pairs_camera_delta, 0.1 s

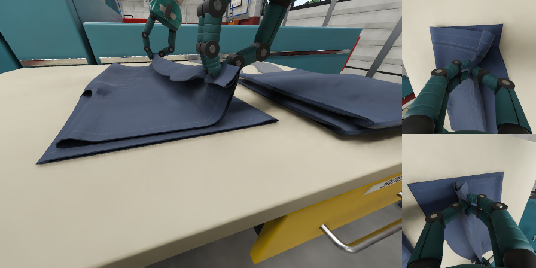R 20 -86 176, -50 79 36, -82 -29 -50, 0, tips 0 -9 144, 12 4 147, -12 3 146. L -152 -253 454, -48 76 43, 84 26 48, 0, tips 0 12 144, 12 -4 147, -12 -4 146. Base. Head 23 34. Camera 905, 0 -83 -56

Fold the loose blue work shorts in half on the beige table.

R: position x=+10 y=+7 z=+9 rotation rx=-1.0 ry=-2.5 rz=+3.7 thumb thumb_x=+0 thumb_y=+28 thumb_z=-18 index index_x=+0 index_y=-24 index_z=-14 middle middle_x=+0 middle_y=-22 middle_z=-14 | L: position x=+2 y=+3 z=+3 rotation rx=-0.5 ry=-2.1 rz=+4.0 grip=+1 thumb thumb_x=+0 thumb_y=-29 thumb_z=-17 index index_x=+0 index_y=+25 index_z=-15 middle middle_x=+0 middle_y=+23 middle_z=-13 | base forward=+0 left=+0 turn_left=+0.0
